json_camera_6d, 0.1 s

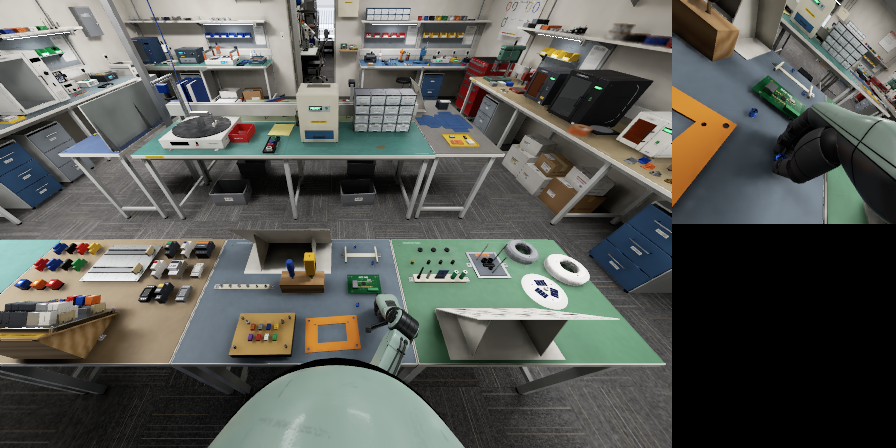R 180 376 914, 0 71 71, 0 -71 71, 6, tips 20 43 150, 31 70 150, 8 67 151, -14 49 80. Base. Head 0 45. Camera 933, 0 -71 -71
{"arm": {"position": [0.180, 0.376, 0.914], "rotation": [-1.000, 0.003, 0.000, -0.002, -0.706, 0.708], "gripper": 0.006, "thumb": [0.020, 0.043, 0.150], "index": [0.031, 0.070, 0.150], "middle": [0.008, 0.067, 0.151], "ring": [-0.014, 0.049, 0.080]}, "base": [0.000, 0.000, 0.000], "head": [0.001, 0.785]}

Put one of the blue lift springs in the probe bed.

{"arm": {"position": [0.180, 0.376, 0.913], "rotation": [-1.000, 0.003, 0.000, -0.002, -0.706, 0.709], "gripper": 0.000, "thumb": [0.021, 0.052, 0.147], "index": [0.030, 0.069, 0.150], "middle": [0.008, 0.065, 0.149], "ring": [-0.014, 0.049, 0.076]}, "base": [0.000, 0.000, 0.000], "head": [0.001, 0.787]}
